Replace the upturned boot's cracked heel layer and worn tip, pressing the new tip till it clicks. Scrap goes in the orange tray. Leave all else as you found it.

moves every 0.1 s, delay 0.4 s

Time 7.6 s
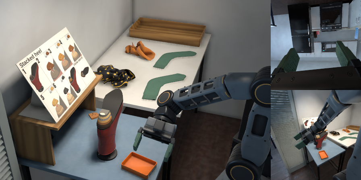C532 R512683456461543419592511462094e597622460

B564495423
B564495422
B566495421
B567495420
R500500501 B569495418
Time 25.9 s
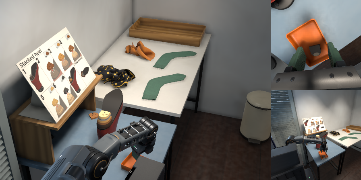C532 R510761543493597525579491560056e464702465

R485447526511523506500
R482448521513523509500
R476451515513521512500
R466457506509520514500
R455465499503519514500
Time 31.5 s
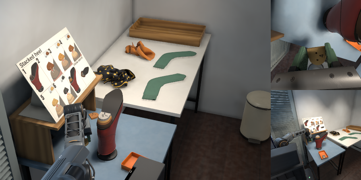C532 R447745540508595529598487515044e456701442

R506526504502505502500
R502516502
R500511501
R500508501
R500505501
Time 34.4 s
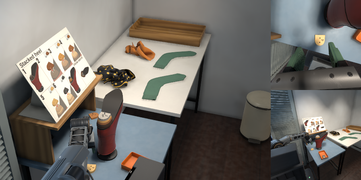C532 R449749536501594534599494512060e456702435

R507462516494501500500
R511464522498500500500
R518468528505502501500
R524474531509505503500
R526484527510513505500
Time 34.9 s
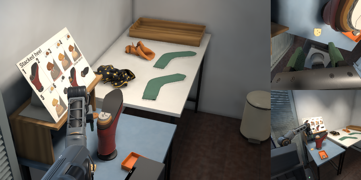C532 R449723539504599515599494514060e454700453

R526494523508521505500
R525503518504524504500
R522510515500523502500
R516516511498519500500
R511520508497513499500
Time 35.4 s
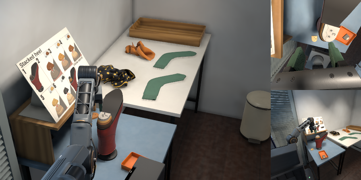C532 R459707552501597523600498504060e455702470

R506521505498507499500
R502519502
R500515500
R501512501
R500508501
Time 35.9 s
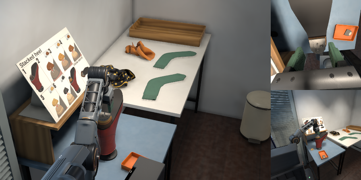C532 R470713560507597522595500467060e457704475

R500504500
R500501500
hold
hold
R500500500500500500460
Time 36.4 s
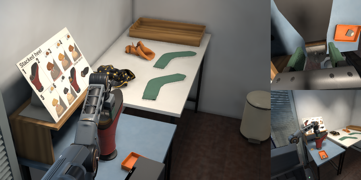C532 R470721561508597521594500465060e456703472

R500500500500500500460
R500500500500500500460
R500500500500500500460
R500500500500500500460
R500500500500500500490
R500500500500500500490
R500500500500500500490
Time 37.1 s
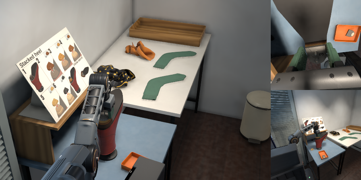C532 R470721561508597521594500466049e456703472

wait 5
R500499500
R500496500
R500491500
R500486500
R500482500
R501480501
R507480501501497501500
R514483501502492501500
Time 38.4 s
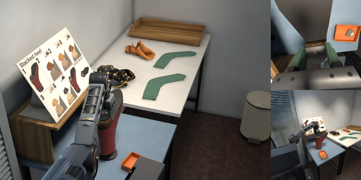C532 R470719561508597521594500465048e457703473

R525489499504486501500
R534497498505481500500
R537507496504478497500
R535519494502477494500
R529529492501476492500
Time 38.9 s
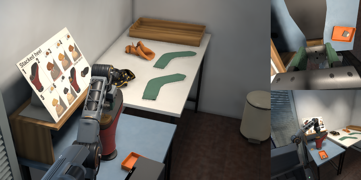C532 R474709561506597523596501471048e458705479

R522536490500476491500
R517543488499475490500
R514546487499475491500
R510548487498475494500
R508550485496474497500
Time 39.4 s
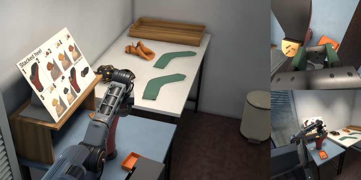C532 R491716558501596529599495512048e462704473

R506550484495475500500
R504549484494476503500
R502545486494479506500
R501537489494483507500
R501529492496488505500
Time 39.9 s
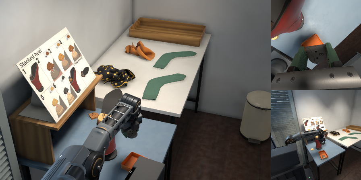C532 R499742551499597526580485558048e460702464

R500521495498493504500
R500511497499497502500
hold
hold
hold
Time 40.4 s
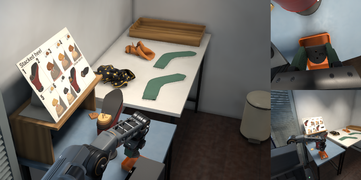C532 R500764545483598514556498583048e464703468

R499508500501500501500
R499516500502501502500
R500520500
R500520500
R500516500
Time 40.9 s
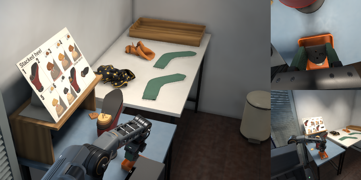C532 R500767544481597513553500585048e465703469

R500511500
R500506500
R500504500500500501500
hold
hold
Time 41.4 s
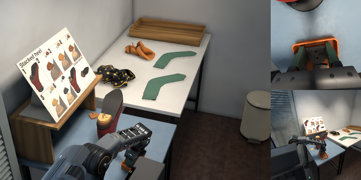C532 R500777544479597514554499584048e466704470

R500500500500500500510
R500500500500500500508
hold
hold
hold
hold
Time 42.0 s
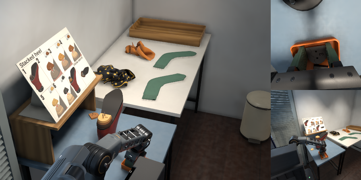C532 R500779544478597514554500584048e466704471

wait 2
R500485500500500500517
R499471499500499499500
R495474495501498494500
R489483490501496488500
R482491484503492483500
R477494480505489479500
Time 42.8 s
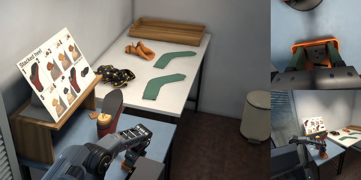C532 R500776544478597514554500584056e466704470

R473495479506486478500
R471496481507484480500
R467497483509482481500
R464498486510481483500
R461498491512482486500
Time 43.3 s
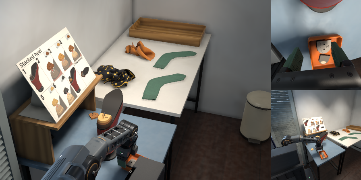C532 R492767537502598518542483589073e455700455

R458498497515483488500
R458496506518487492500
R460495514519491496500
R465495518518493499500
R470495520517494500500
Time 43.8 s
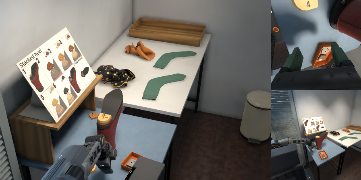C532 R474766529526588540501458591073e451704428

R476496520514494498500
R481497519512494497500
R485498518510493495500
R487499517509492493500
R488500518508491492500
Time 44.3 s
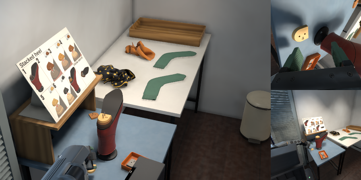C532 R454763537524566571481431570073e462706423

R487501519507490490500
R486503520506489487500
R485504522505488484500
R486505527503488480500
R488505530502489476500
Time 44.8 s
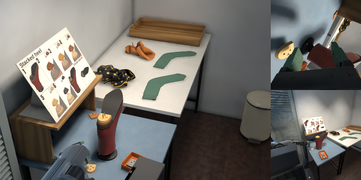C532 R445762547518548586464422552073e461703432

R493505534500492474500
R498504536498495474500
R506503537495499476500
R512503538492501478500
R515502539490501484500
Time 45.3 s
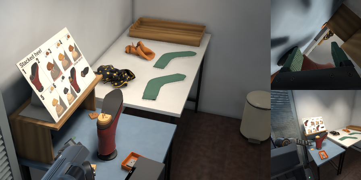C532 R437764561514537592430438535073e455700448

R516501540489500489500
R517501544490498492500
R516503548491496494500
R514505554492494495500
R512507558495492496500
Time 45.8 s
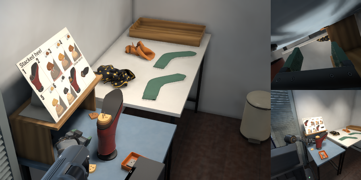C532 R441766582527540588411476538073e448703469

R511508559497492495500
R510507556498493495500
R504503546498496496500
R498499536497499498500
R491497523496500500500
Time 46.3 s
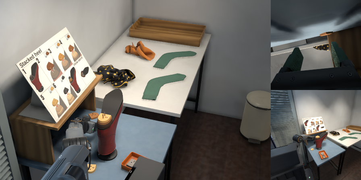C532 R449769609525551582406494533073e448711491

R488498514495500502500
R488500509495499502500
R492503507496499502500
R496502504
hold
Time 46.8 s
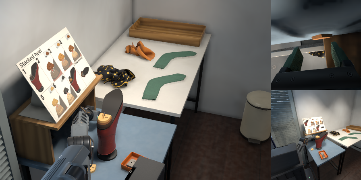C532 R450771632524555580404501527073e447726510

hold
R500500500
R500500501500500500504
R503503508
R506506515500501500500
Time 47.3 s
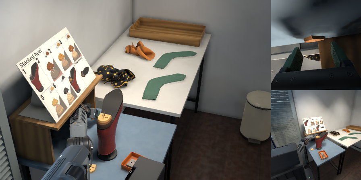C532 R446772635521560577404500526073e446731513

R506509516
R503508513
R502506510
R502504507
R502503504
R501503502
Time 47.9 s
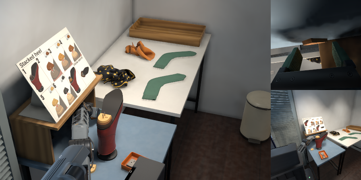C532 R448775640522561576404500527077e446737518

hold
hold
R500500500500500500496
hold
hold
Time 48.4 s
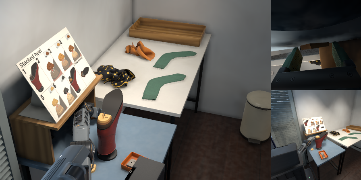C532 R449777643522560577404500527077e446743521

hold
R500500500500500500496
hold
R500500500500500500496
hold
R500500500500500500496
hold
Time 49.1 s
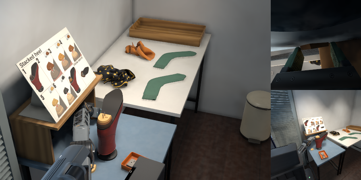C532 R449777643522560577404500527069e446743521

R500500500500500500496
hold
R500500500500500500496
hold
hold
